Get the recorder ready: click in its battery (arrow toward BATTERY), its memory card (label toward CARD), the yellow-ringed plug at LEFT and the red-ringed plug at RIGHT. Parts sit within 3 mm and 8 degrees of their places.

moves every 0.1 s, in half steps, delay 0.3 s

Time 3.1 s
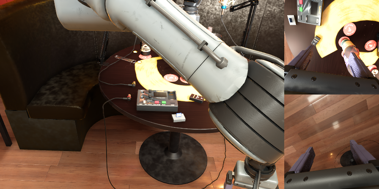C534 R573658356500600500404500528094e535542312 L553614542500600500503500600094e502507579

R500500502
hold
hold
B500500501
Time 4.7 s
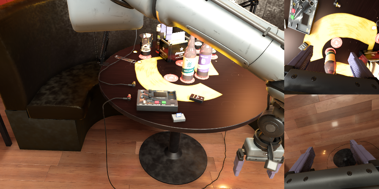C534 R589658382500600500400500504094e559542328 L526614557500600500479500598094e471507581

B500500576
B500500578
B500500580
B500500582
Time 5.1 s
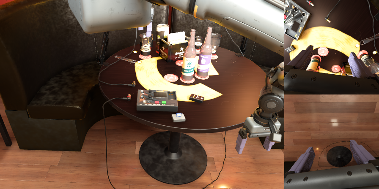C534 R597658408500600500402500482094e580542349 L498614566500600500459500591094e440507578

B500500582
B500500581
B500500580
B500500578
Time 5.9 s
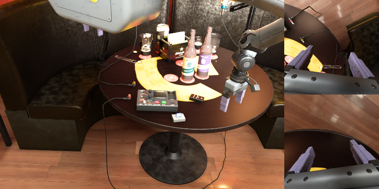C534 R595658471500600500422500437094e608542411 L432614562500600500420500560094e375507544

B500500559
B500500553
B500500547
B500500540
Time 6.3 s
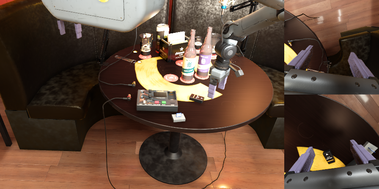C534 R585658495500600500437500423094e610542440 L407614550500600500409500542094e354507521

B500500534
B500500527
B500500519
B500500512
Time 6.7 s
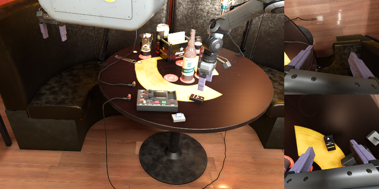C534 R575658510500600500448500415094e608542460 L391614540500600500404500529094e343507502

hold
hold
hold
E494501
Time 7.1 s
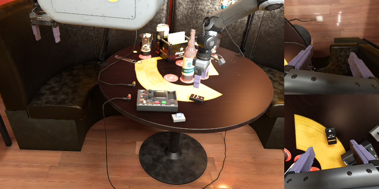C534 R571658515500600500453500412094e606542469 L386614535500600500403500524094e339507494

E476502
E448505
E417508
E389510
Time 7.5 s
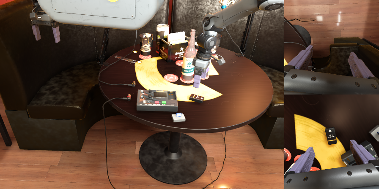C534 R571658515500600500453500412094e606542469 L386614536500600500403500524094e339507494

E366512
E351514
E343515
E345515
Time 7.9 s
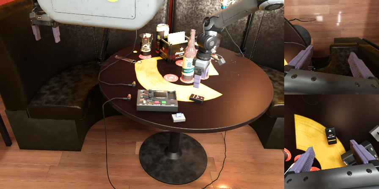C534 R571658515500600500453500412094e606542469 L386614535500600500403500524094e339507494

E354514
E372512
E397509
E428506
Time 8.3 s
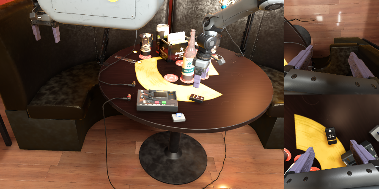C534 R571658515500600500453500412094e606542469 L386614535500600500403500524094e339507494

hold
hold
hold
hold
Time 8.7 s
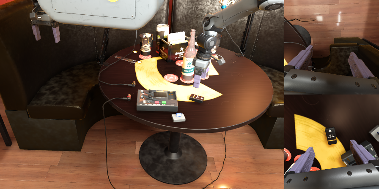C534 R571658515500600500453500412094e606542469 L386614535500600500403500524094e339507494

hold
hold
hold
hold
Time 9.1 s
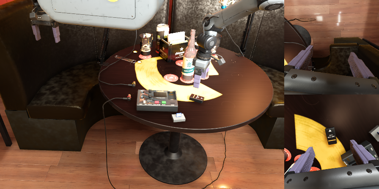C534 R571658515500600500453500412094e606542469 L386614535500600500403500524094e339507494

L500502500
L497506499499498498500
L493510498499496498500
L492514496499496496500e494518487
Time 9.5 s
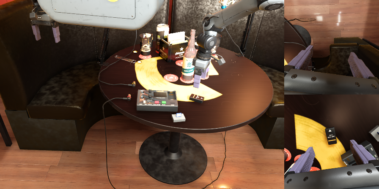C534 R571658515500600500453500412094e606542469 L386614535500600500403500524094e339507494

L494518494498496494500e492524482
L493526492498494494500e488532477
L496532489497494492500
L502538487497494491500e492544477
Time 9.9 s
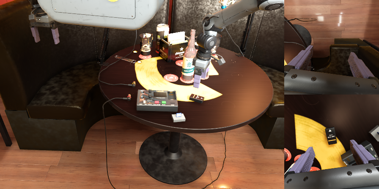C534 R571658515500600500453500412094e606542469 L384617535502600499402502522094e338509492

L508544487496494489500e495554474
L519552483495496487500e497558478
L532556483495498487500e504566486
L545560483495500485500e509572490
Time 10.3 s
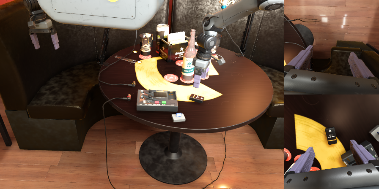C534 R571658515500600500453500412094e606542469 L384624532509600497402509517094e336518487

L561564481494504483500e516574499
L576564482494508481500e525580506
L592562483494512481500e532580514
L606558483496518482500e542580524
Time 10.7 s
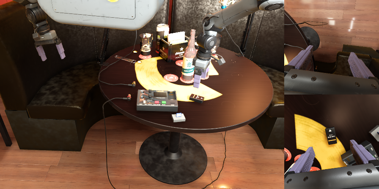C534 R571658515500600500453500412094e606542469 L392637528521598493404521516094e336532483

L618554485496522482500e552578533
L624548485498526482500e559570543
L626540486499530485500e567560553
L627532488502536487500e576552561
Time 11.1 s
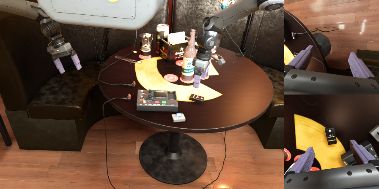C534 R571658515500600500453500412094e606542469 L414651525533593486410536525094e344551487

L626524491504540488500e582540565
L618520491508540493500e585528568
L606516495511542496500e587516569
L593510500512544498500e589506569
